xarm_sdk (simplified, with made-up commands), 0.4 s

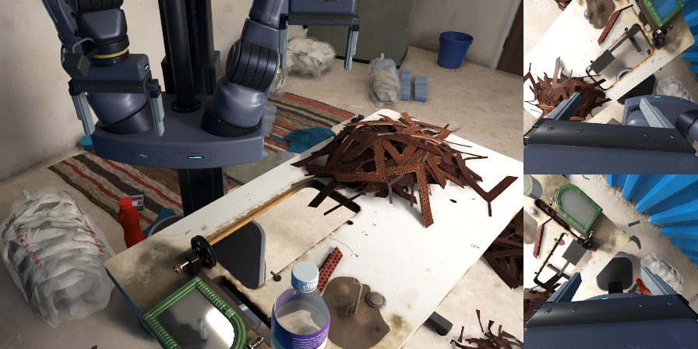R 446 5 1075, 0 0 -100, 0 -100 0, 110. L 295 336 1138, 0 0 -100, 0 -100 0, 110. Camera 1036 262 1422, -80 -3 -60, -4 100 0
right.set_servo_cartesian([445.9, 5.5, 1074.9, -180.0, 0.0, 0.0])
right.set_gripper_position(850)
left.set_servo_cartesian([294.9, 335.7, 1137.9, 180.0, 0.1, 0.0])
left.set_gripper_position(850)

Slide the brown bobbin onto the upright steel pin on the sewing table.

right.set_servo_cartesian([445.9, -3.3, 1079.6, -180.0, 0.0, 0.0])
left.set_servo_cartesian([305.6, 324.3, 1131.3, 180.3, 1.1, -1.5])
left.set_gripper_position(819)
